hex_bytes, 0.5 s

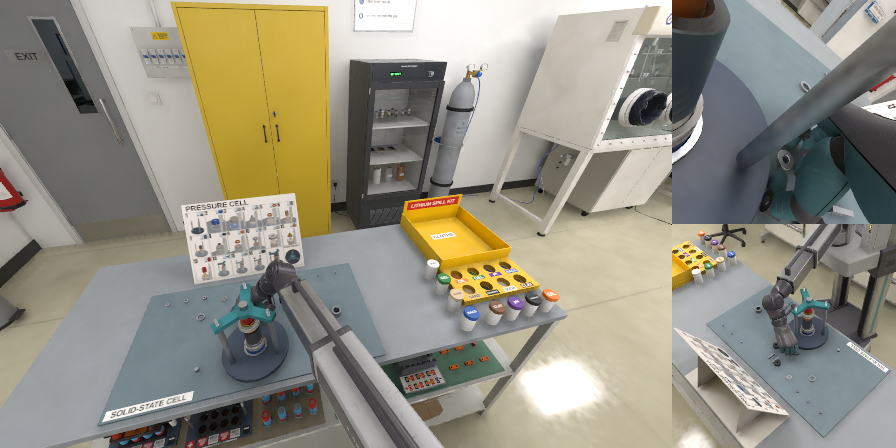R -283 753 538, -4 100 0, -100 -4 3, 14, tips 17 25 103, 17 71 105, 7 37 86, -9 32 78, -18 32 70. Base. Camera 757, 0 57 82, 100 0 0

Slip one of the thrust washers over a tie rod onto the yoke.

7FA7FF7E9800800800EC97FF8377F78037BC802800800800800800800800800800800800800
